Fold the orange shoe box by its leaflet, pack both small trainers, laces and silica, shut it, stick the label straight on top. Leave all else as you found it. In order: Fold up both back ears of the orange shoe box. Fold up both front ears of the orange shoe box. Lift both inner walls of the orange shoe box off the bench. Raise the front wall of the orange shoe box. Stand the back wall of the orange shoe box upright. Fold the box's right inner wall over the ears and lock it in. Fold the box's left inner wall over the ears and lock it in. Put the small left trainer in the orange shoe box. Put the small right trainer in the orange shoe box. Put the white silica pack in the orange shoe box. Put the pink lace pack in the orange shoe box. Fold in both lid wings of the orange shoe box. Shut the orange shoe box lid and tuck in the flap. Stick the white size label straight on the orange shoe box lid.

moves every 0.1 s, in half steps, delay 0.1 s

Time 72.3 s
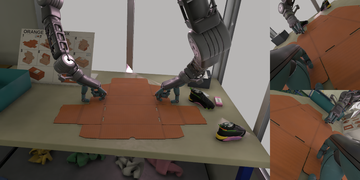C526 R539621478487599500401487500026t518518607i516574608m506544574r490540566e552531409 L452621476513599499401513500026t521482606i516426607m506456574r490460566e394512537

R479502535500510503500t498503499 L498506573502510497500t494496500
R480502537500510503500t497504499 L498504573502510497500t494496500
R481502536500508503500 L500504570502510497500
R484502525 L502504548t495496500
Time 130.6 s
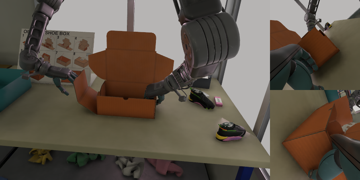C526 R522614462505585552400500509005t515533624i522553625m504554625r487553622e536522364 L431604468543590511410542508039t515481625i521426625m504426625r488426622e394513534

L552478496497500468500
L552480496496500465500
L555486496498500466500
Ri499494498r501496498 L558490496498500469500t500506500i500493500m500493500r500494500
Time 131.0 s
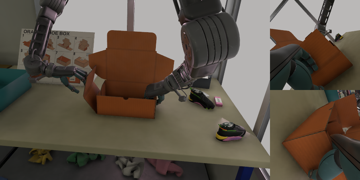C526 R522614462505585552400500509005t515533624i522553625m504554625r487553622e536522364 L442599467562578509422562506038t515481625i521428625m504426625r488426622e398518532

L560494497498500479500t500508500i500488500m500492500r500492500
L560492497500500490500t500505500m500496500r500495500
L556492499500500500500t500504500i501490500m500496500r500496500
L552490501501500506500t500505500i501490500m500495500r500495500
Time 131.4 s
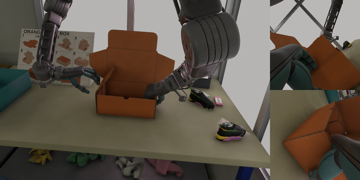C526 R523614462505585552400500509006t515532624i521552625m504553625r488552621e536522364 L454598466569572508428569506053t515487625i521419625m504419625r487418622e402521532

Ri499495498m500499499r500498499 L548494503502498511500t500507500i501485500m500493500r500493500
Rt501515495i500498499m500499499r500501500 L551498505504498515500t500504500m500496500r500496500
Rr500501500 L551504505504496515500t500506500i501475499m500495500r500495500
Ri500501500 L551506505504496515500i501469498m500496500
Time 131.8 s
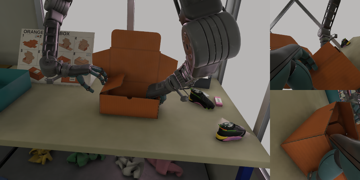C526 R524614462505585552400500509008t515527625i521549624m504551624r488551621e537521364 L460596466563577510422562507059t515494625i520428624m504412625r487412622e401520535

Ri500497499r500501500 L552508504505496516500i501464498
Rt502519495 L555506503505496516500i502461497
L548504503i502455496
Li503449495
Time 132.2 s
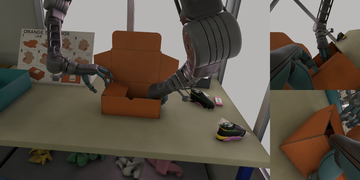C526 R525613462505585552400500509010t515524625i521547623m504551623r488552621e538521365 L463597466554583512416554508060t515497625i520435622m504409625r487409622e400519536

Li503445495
hold
hold
hold
Li504445495
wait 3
L533516502505494506500t500499500m500501500r500501500
L538526503509492514500t500496500i502462501m500504500r500504500
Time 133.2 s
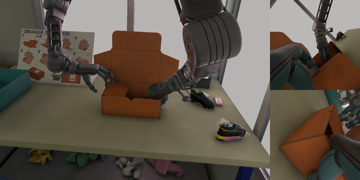C526 R525613462504585552400500509011t515523625i521546623m504551623r488552621e538521365 L463597466554583512416553508060t515497625i521435622m504409625r487409622e400519535

L539534504512492521500i501474503
L538542506512492521500t500499500i501491504m501500500r500510500
L532550507513492520500t500497500i502475506m500503500r500502500
R503500500500500500500 L498500499498500499500i502467508
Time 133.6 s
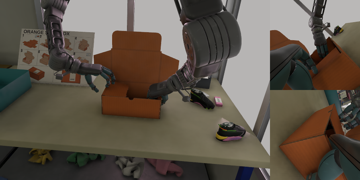C526 R525613462504585553400500508011t515523625i521546623m504551623r488552621e537521365 L466598466545587520411544508052t515494625i520442616m504412625r487417622e398518531

Li503459510
R498500499 Li503457506
Rt501514496i499494497m500499500 L507506498502500501500i501492500
Rt501513497i499491497 Li499509501
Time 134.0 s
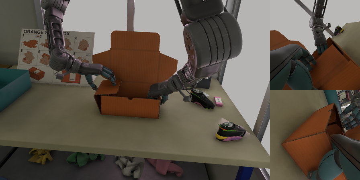C526 R526613462504585553400499508006t515531624i521551624m504552624r488552621e538521364 L466598466547587518412546508069t515492625i523401624m504415625r487415622e399518533

R499500502 Lt500491500i498509502m500502500r500501500
Lt501482498i498510501m500505499
Ri499492496 L503502500498500499500t501485499m500504500
L509502502498502496500t500499500i500502500m500498500r500498500
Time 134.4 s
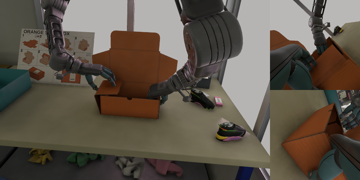C526 R526613462504585553400499508006t515530625i521549625m504551624r488552621e538521364 L466597465547587518411546508051t515482624i521412626m504418625r487415622e399518533

L515502504496502492500t499514501i500497500m500492501r500494500
L515500506496502492500t499517500i501496499m500491500r500494500
L516502505496502492500t500513500i501496499
L516502505496504492500t500506500i500497499
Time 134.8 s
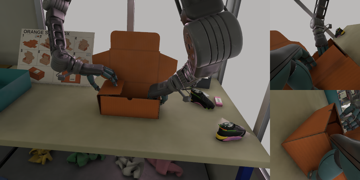C526 R526613462504585553400499508005t515530625i522550624m504551624r488552621e538521364 L468597466551585515414550508068t515494625i521411626m504411625r487410622e400519534

L512502504496502492500
Li499500500
Li500502500m500501500r500503500
Lt500495500i500505500m500502500r500506500
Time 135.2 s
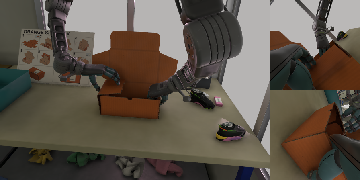C526 R526613462504585553400500508005t515530625i522550624m504551624r488552621e538521364 L470598466554583513416554508075t515499625i521409625m504409625r487409622e402520535

L502502501t500492500i500505500
Li500505500m500502500r500504500
Lt500493500i500504500m500503500r500503500
Ri498491496 Li500504500m500504500r500504500
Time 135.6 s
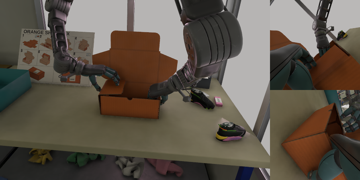C526 R526613462504585553400500508005t515530625i522550624m504551624r488552621e538521364 L470598466554583513416554508067t515495625i521414625m504412625r487416622e402520535

Lt500496500
Lt500497500m500502500r500503500
L503506500502500504500t500499500i500501500m500501500r500501500
L510516500506496512500t500501500i500499500m500499500r500498500
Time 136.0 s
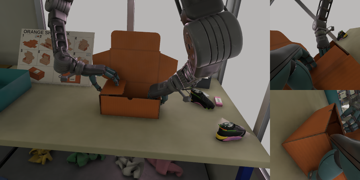C526 R526613462504585553400500508005t515530625i520550624m504551624r488552621e538521364 L470598467554583513416553508063t515494624i521416625m504415625r487420622e402520535

L513522500510494517500t500499500i500499500r500498500
L513526500511494518500i500501500
L507524500511496518500t500496500i500503500m500501500r500503500
L504524501511496516500t501492500i500505500m500503500
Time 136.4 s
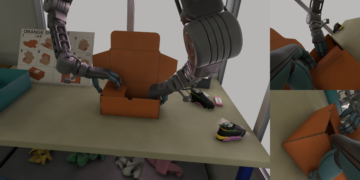C526 R526613462504585553400500508005t515530625i520549624m504551624r488552621e538521364 L472603467543588521410542508063t515494624i521416625m504415625r487418622e401521530

L503522500511494516500t501492500
L501522498511494516500t501492500i500504500m500503500r500502500
L501518498513496517500t501493500i500504500m500503500r500503500
L500518500514498518500t502493500i500504500m500504500r500504500
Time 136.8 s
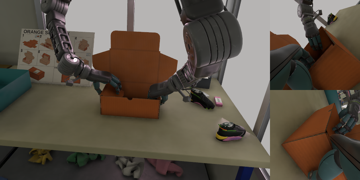C526 R526613462504585553400500508005t515530625i520549624m504551624r488552621e538521364 L471607467532590530405531508053t514488624i521421625m504418625r487422622e401521525

L498516499514496518500t502492500i500504500m500504500r500504500
L497516500513496520500t502491500i500505500m500504500r500503500
L496512499511498518500t502490499i500506500m500504500r500503500
L496510499511500518500t502490499i500507500m500505500r500504500
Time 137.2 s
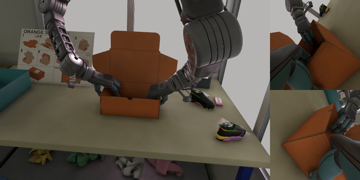C526 R526613462504585553400500508005t514530625i520549624m504551624r488552621e538521364 L470609467519590539402517509041t515481624i521427625m504424625r488426622e400521519

L496510499510498517500t502489498i500507499m500505499r500504500
L494508501510498517500t502489498i500507499m500505499r500504500
Rt502513497i500490496 L494508501508500516500t503489498i500507499m500505499r500504500
L496506499508500513500t503489499i500507499m500505500r500504500
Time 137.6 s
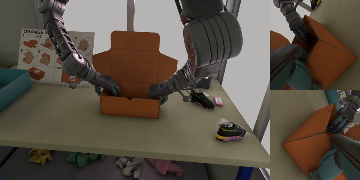C526 R526613462504585553400500508006t514530625i520549624m504551624r488552621e538521364 L468611467508589545401505509026t514473623i521433624m504430624r488432622e400520514

L496506499508500509500t503489498i500507498r500503500
L494506498509498504500t503488498i500509498m500504500r500503500
L491506498509500502500t503487497i500511498m500504499r500503500
L490508500509500502500t503486496i500513497m500505499r500503500
